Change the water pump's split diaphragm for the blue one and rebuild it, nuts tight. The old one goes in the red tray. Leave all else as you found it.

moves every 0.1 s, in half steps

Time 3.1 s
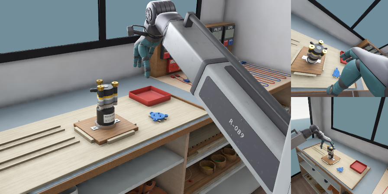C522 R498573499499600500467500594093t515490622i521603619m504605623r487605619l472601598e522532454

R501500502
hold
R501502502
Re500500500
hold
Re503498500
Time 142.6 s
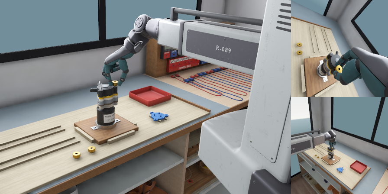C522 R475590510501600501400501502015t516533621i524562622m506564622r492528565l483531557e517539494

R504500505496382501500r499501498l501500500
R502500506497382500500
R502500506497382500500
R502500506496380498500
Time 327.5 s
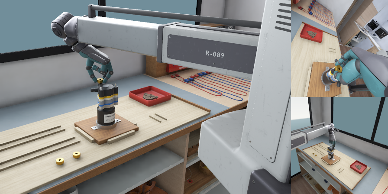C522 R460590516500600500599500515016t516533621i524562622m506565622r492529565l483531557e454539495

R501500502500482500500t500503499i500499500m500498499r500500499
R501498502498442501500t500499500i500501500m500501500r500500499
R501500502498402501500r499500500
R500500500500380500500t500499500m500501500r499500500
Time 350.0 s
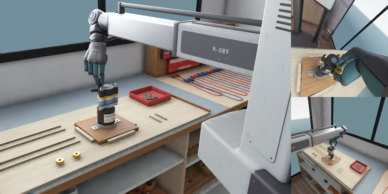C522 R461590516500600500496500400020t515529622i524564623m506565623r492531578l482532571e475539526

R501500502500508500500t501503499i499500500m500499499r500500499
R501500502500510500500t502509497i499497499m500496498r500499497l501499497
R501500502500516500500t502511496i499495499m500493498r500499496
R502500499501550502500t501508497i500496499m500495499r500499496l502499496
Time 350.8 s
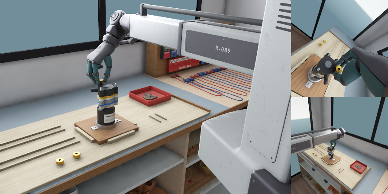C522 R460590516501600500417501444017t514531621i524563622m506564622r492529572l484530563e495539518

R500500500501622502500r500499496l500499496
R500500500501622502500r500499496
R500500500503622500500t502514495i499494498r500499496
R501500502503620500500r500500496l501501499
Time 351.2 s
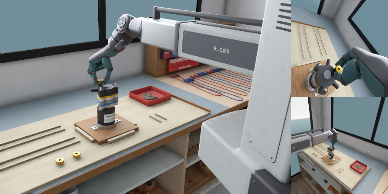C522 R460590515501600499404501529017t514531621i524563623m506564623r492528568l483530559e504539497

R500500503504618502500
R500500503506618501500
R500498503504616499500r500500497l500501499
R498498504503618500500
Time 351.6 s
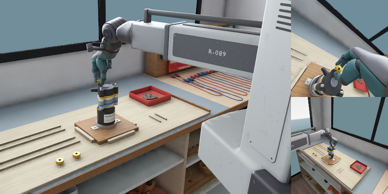C522 R460590515500600499458501591017t514532621i524563622m506564623r492528566l484531557e497539479

R498498504503620500500
R499496506503622498500
R499496506503624498500
R501496504502624499500t503513496r499501498
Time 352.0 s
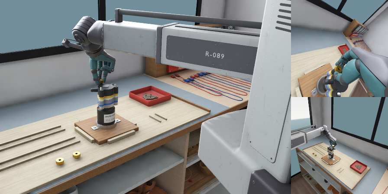C522 R460591516499600500543501590017t514531621i524563622m506564623r492528565l483531556e476539476

R501496504500622497500
R501496504500622497500
R502496503499622498500
R502496503499592498500
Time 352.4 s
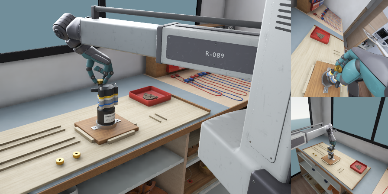C522 R460591516499600500597501526017t515532621i524563622m506564623r492529564l483531556e457539490

R502496503498544497500
hold
R501496502
Rt502508497i499495499m500495498
hold
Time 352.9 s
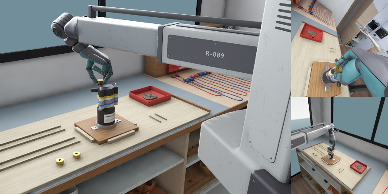C522 R460591516500600500599500516018t515531621i524563623m506564623r492529564l483531556e454540495

hold
R501494502
hold
R502494503
Rt502511497i499494499m500493498
Rt502513496m499493497
Rt501510497i499495499m500495498r500500499
R501496502500496500500t500503499i500499499m500499499
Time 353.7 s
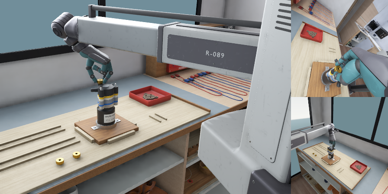C522 R460590516500600500599500516017t515531622i524563623m506564623r492529564l483531556e454539495

R501496502500480500500t500499500i500501500m501501500r499500500l499500500
R501496502500438500500i500501500m500501500r499500500l499500500
R501498502500400500500t500499500i500501500m500501500r500500499l501500500
R502500499500382500500t500498500i500502500r501500500l501500500
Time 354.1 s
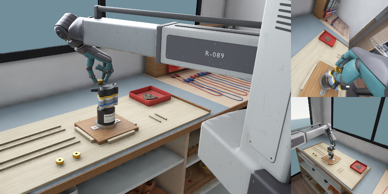C522 R460590517500600499578500563021t515529622i524564623m506566623r492529564l483531556e459539486

R502500499500376500500t500497500i500503500m500502500
R502500499500376500500
R502502499500376500500
R502502499498376501500i500501500m500501500r499501504l500499505
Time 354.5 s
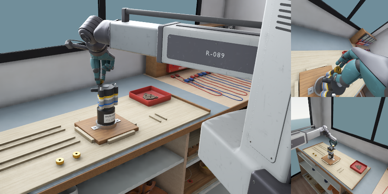C522 R460590516501600499499501600025t515527622i524567623m506568623r492529565l483531556e481539475

R504502499498378501500i500501500r499501506l500500509
R504502499500378503500i500502500l500501510
R504502499498380504500r500500506l500501508
R504500502498382504500r500500505l500501505
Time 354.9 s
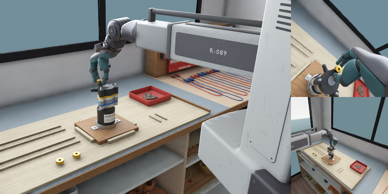C522 R460590515501600500423501564026t515527622i524569623m506568623r492530574l482531566e500539482

R502498503497382502500r500501503
R502500503497380502500r500501502l500501502
R502500503497378502500r500501502l500501502
R504498502497376502500l500501502
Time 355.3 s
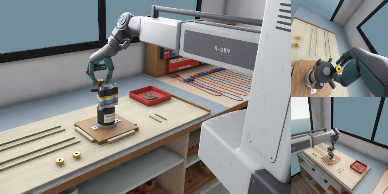C522 R461590516501600502402501482027t515527622i524569623m506569623r492531577l482532569e504539502

R502498503496376501500
R504498505494376499500l500500501
R502498503494376499500l500500501
R502498503496376498500
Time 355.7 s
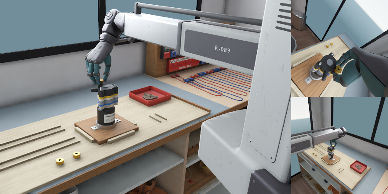C522 R461590516500600501452501412027t515527622i524569623m506569623r492531578l482532570e490539521

R501498504496380498500l500500501
R500498503496420498500
R501498502496468498500
hold
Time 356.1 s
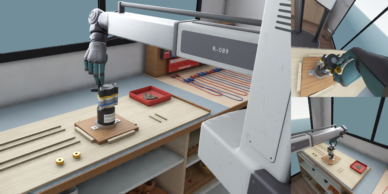C522 R461590516500600500497500400027t515527622i524569623m506569623r492531578l481532570e475539526

hold
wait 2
R501500502
R501502502
hold
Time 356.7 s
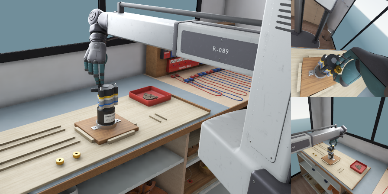C522 R461590516500600500497500400027t515527622i524569623m506569623r492531578l481532570e475539526

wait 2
Rt500502500i500499500m500496499
R501500502500502500500t500504500i500497500m500494499
Rm500495500
R501500502500504500500t500504500i500497500m500498500
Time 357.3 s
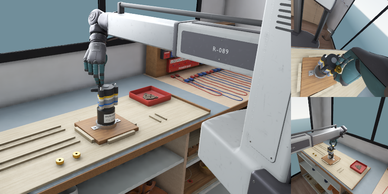C522 R461590516500600500496500400021t515529622i524566623m506565623r492531578l481532570e475539526

R501500502501504502500t500499500i500497500m500501500
R503500500501506502500i500497500
R503498500500512500500i500497500
R501498502500522500500t500504499i499500500m500497499l501500500
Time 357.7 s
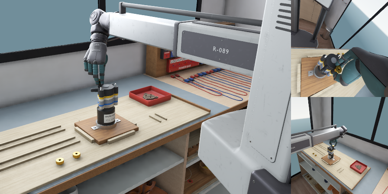C522 R461590516500600500491500400021t515528622i524563623m506566623r492531578l481532570e476539526

R501500502500558500500t501510497i499498499m500494498r500500497l501500498
R503502500500596500500t501515495i499495498m500492497r500499496l502499496
R504500499501618502500t501513496r500499496
R502500499501622502500t502513496i499495499m499492497r500499496l502499496
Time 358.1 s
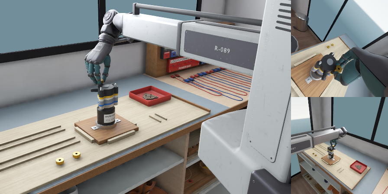C522 R461590516501600500436501423017t514532621i524563622m507564622r492530575l483531567e491539521

R500500500501622502500r500499496l501499496
R500500500501624502500r500499496l501499496
R500500500504622502500r500499496l501499496
R501500502504622502500m500493498r500499496l501500496
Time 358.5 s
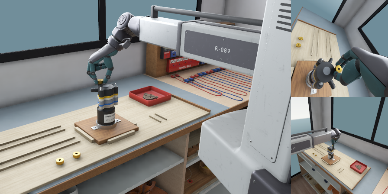C522 R460590516501600499400501501016t515532621i523563622m506564622r492529571l483530562e504539501

R500500503504620502500r500499496
R500500503503618500500r500499496
R500500503503616500500r500500496l500501498
R498498504504616499500
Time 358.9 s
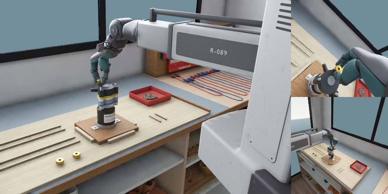C522 R460590516500600498435502576016t515532621i523563622m506564623r492528567l484530558e500539482

R498498504504618499500
R499498506504622499500t501513496r499500497
R499496506504624499500
R499496506503624500500
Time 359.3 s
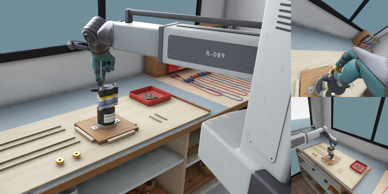C522 R460591516499600499516501599017t514532621i523562622m506564623r492528565l483531557e480539475

R501496504502622499500
R501496504500622497500t502514495i500495499m500491497r500501498
R502496503500622497500
R502496503499618498500
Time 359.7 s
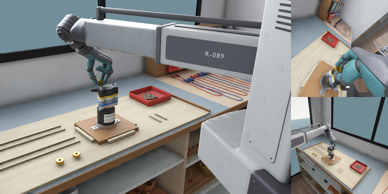C522 R460591516499600501586501550016t514532621i524562622m506565623r492529564l483531557e459539486

R502496503499582498500
R502496503499536498500
R501496502499508498500
hold
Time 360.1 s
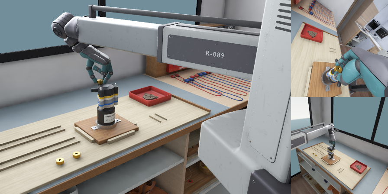C522 R460591516500600500599500516016t514532621i524562622m507565623r492529564l483531556e454539494

Rt503512496i499496499m499491496r500500499
R501496502500496500500t501505499i500498500m500496499
R501496502500488500500t500499500i500501500m500501500r499500500l499500500
R501498502498454501500r499500500l499500500
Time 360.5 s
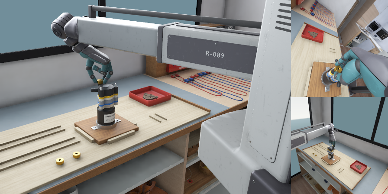C522 R460590516500600500598500520018t514531622i524563623m507565624r492529564l483531556e454539494

R501500502498414501500t500499500m500501500r500500499l501500500
R502500499500390500500i500501500m500501500r501500500l501500500
R502500499500380500500t499498500i500502500m500502500
R502500499500380500500t499497499i500503499m500503499
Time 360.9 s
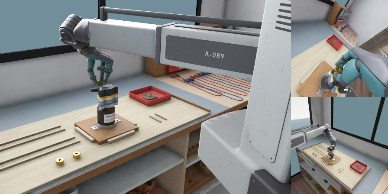C522 R460590516500600499561501579021t514529622i524564623m507567624r492529564l483531556e467539480

R503500500500380500500i500502500r500500501l500500502
R503500500500380500500t500499500m500502500
R503502500501380502500i500501499r499500504l500501504
R504502499500380503500t501500501i500502500m500499500r499499506l500500505
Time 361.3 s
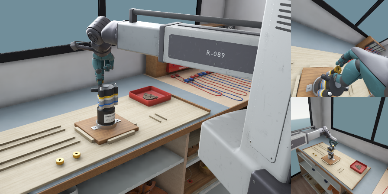C522 R460590516501600499479501598026t514527621i524566623m507570623r492529566l483531558e489539476

R504500499500380503500r499502509l500500509
R504500502500382503500i500502500l500500506
R502500503500386503500r500502505l500500503
R504500502497384502500t500498500r500501503l500501502
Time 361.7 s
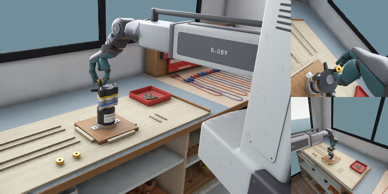C522 R460590515501600501413501549025t515528622i524568623m507569623r491531575l482531566e503539488

R504498502497382502500l500501505
R502498503497380502500
R502498503496380501500r500500501
R502498503496380501500
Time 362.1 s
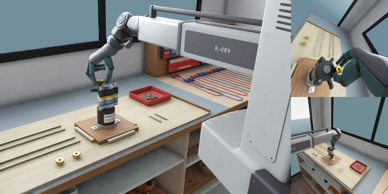C522 R460590515501600501406501466027t515526622i524568623m507569623r492531578l482532570e501539509

R504498505496380501500
R504498505497380500500
R502498503496382498500
R501498504496416498500
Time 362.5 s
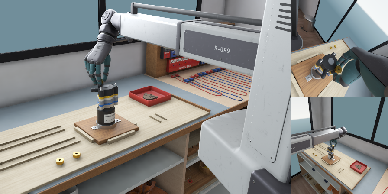C522 R461590516499600501465501406027t515526622i524568623m507569623r492531578l482532570e484539524

R500498503496462498500
hold
hold
Ri500501500m500499500
Rt500504500i500497500m500496500
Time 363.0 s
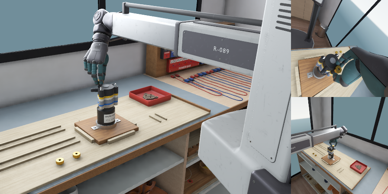C522 R461590516500600500481500402027t515526622i524569623m507569623r492531578l482532570e479539526

R503500500500502500500t500505500m500495500
R503500500500504500500i500496500m500495500
R501500502500506500500t500501500i500496500m500496500
R501500502500508500500t500499500i500496500m500500499
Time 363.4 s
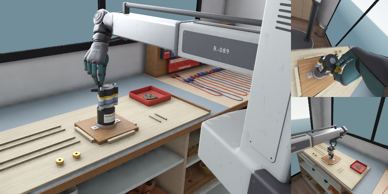C522 R461590516500600500478500402020t515529622i524565623m507565623r492531578l482532570e479539526

R501500502500510500500t500503499i499500500m500497499
R502500503501520502500t501512496i499497499m499493497r500500497l500500499
R503500500501556502500t502517495i499495499m499491497r500499496l501499496
R503500500501592502500t502512497i499495499m499493498r500499496l502499496
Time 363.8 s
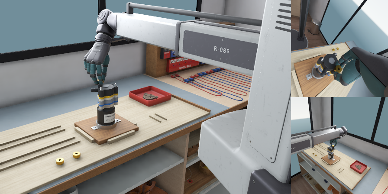C522 R461590516500600500459500409018t514531621i524564623m506564623r492531577l482532568e485539524

R502500499500610500500t502513496i499494498m500492497r500499496l502500496
R502500499501614502500t502515495i499493498m500491497r500499496l501500496
R500500500501614502500t503517494i499492498m500489496r500499496l501499496
R500500500501616502500t503519493i499492498r500499496l501499496
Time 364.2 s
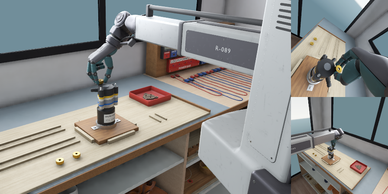C522 R461590516501600499405501467017t514531622i524562622m506564623r492530572l483531563e501539510

R498500501503614500500m499488495r500499496l501500496
R498500501504616502500r500499496l500500497
R500500503504616502500r500499496l500500498
R500498503503614500500r500499496l500500498
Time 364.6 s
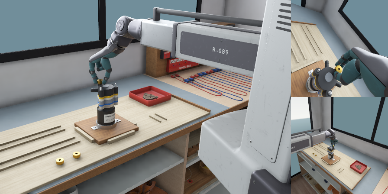C522 R460590515500600499412501548016t514532621i524561622m506564623r492528568l484531559e504539489

R501498504503614500500
R499498506503616500500t504517494i499495499m500489496r500500497
R501496504503616500500t504512496i499498500m500491497
R501496504504614499500t505514495i499497499m500490496r500501498
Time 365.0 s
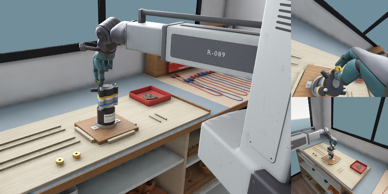C522 R460590515500600499476501597016t513532621i524561622m507565623r492528566l483531557e490539476

R501496504502616499500t505516494i499496498m499488495r500501498
R499498506502616499500t506518493i498493498
R501498504502616499500t508519493i498492498m499489495r500501498
R498496504500606500500t511520492
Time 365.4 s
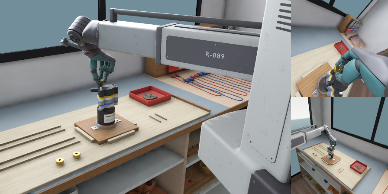C522 R460590516499600501556500583015t509532621i524562622m506562622r492529565l483531557e469540478

R498496504499568498500
hold
Rt514519493
hold
R500498503498502501500t511515495i499494498m500491496
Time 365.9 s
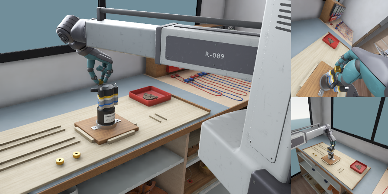C522 R460590516500600501577499563015t509532621i524562622m506563623r492529564l483531556e462540482

Rt504505499i500498500m500497499r500500499
R501498504498500501500t499500500i500501500m500501500r500500501
Rt500499500r499500500
Ri500501500m500501500r500500499
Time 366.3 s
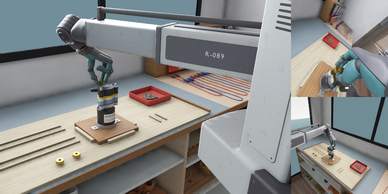C522 R460590516500600501578500563018t507531621i524563622m506565623r492529565l483531557e462539483

Rt502499500i500501500r500500499
Rt502498500i500503500m500503500
R501496502t504493500i500508500m500506500r500500503l500500502
R501488502t506492500r499501507l499500505
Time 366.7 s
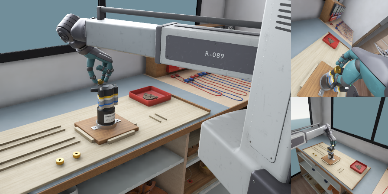C522 R460590516500600500578500563028t510526621i524568623m506570623r493529566l483531558e462539483

R501476502t505495501r499501506l499501510
R500466500t503499501r499502509l499501507
R499454488500496500500r500501503
R496448474500492500500t501501500r500501503l500501502
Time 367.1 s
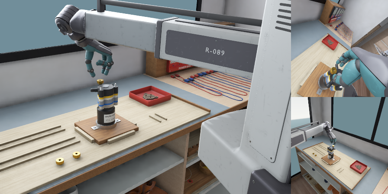C522 R459581514500600501577500564033t514523622i524571623m506572623r492531575l482531565e462533482

R490458445499482498500r500501503l500501505
R483476418499472498500
R480498401500464500500
R480516394498458501500
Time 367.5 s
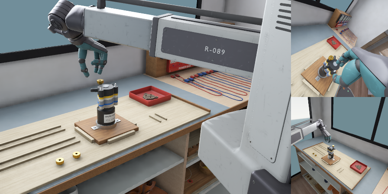C522 R456578496500600501561499579033t515523622i524571623m506572623r492532578l482532570e464529465

R479532396498454501500
R481544402500450500500
R482554410500448500500
R482564414497448500500
